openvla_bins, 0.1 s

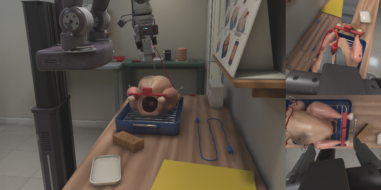R 20 -149 1022, 10 94 33, 1 33 -94, 94. L 36 -179 1169, 23 76 -61, -96 27 -3, 12. Base. Camera 1283, -2 -96 -27

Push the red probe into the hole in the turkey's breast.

128 128 128 128 128 128 255 119 130 132 125 129 129 0 128 128 128
